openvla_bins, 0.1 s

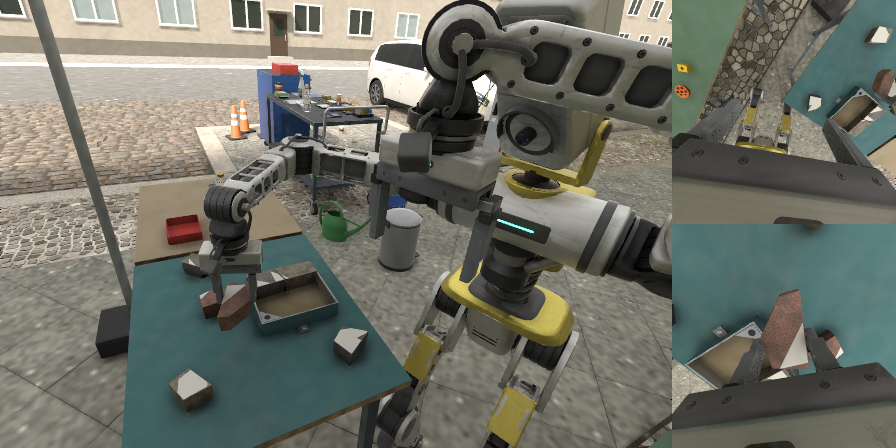R -204 147 702, -5 87 48, -99 1 -13, 55. L 97 26 396, -5 88 48, -73 -36 58, 110. Base. Camera 582, 5 -88 -48

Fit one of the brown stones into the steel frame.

138 127 133 125 160 146 103 128 128 128 128 128 128 255 128 128 128
